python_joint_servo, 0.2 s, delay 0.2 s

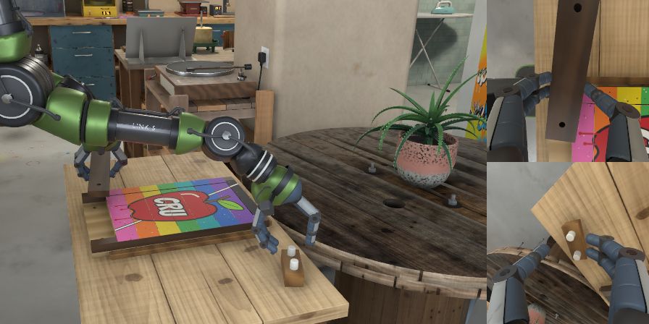R joints 13 1 81 -27 -28 -143, 569 -360 872, 28 -8 -96, -81 51 -28, 53, tips 0 -36 145, 12 34 147, -12 34 147. L joints -56 -21 101 -42 -76 -130, 271 113 859, -4 41 -91, 99 -9 -9, 42, tips 0 29 145, 12 -30 147, -12 -30 146. Torso joints 786. Base. Camera 172 -1131 1356, 34 87 -36, 94 -35 3
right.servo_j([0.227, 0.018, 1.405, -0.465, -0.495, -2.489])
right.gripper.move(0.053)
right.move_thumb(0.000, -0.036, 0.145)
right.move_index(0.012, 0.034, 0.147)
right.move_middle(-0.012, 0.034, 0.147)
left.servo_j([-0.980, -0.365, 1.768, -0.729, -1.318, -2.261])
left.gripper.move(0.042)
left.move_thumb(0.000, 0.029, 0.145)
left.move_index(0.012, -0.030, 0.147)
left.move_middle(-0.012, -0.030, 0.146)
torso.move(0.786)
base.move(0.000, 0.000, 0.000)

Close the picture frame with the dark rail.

right.servo_j([0.227, 0.016, 1.407, -0.463, -0.495, -2.490])
right.move_index(0.012, 0.033, 0.147)
left.servo_j([-1.305, -0.115, 1.539, -0.739, -1.607, -1.991])
left.gripper.move(0.028)
left.move_thumb(0.000, -0.003, 0.131)
left.move_index(0.012, 0.000, 0.137)
left.move_middle(-0.012, -0.002, 0.136)
